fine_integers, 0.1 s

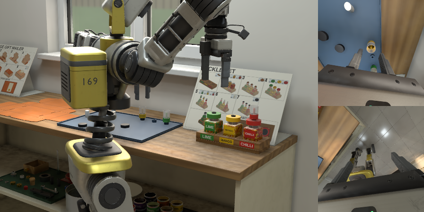R 279 -197 1180, 0 0 -100, 0 -100 0, 110. L 337 586 968, 0 0 -100, 96 27 0, 47. Base. Camera -405 -1454 1427, 37 90 -23, 93 -37 1
27921,-19675,117953,-31394,28,-24,11000,33749,58603,96795,-18905,-25050,20,4670,0,0,0

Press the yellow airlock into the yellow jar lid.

27913,-19681,117951,-31397,28,-23,11000,33781,58641,96782,-18893,-25057,-24,4670,-7,1,0
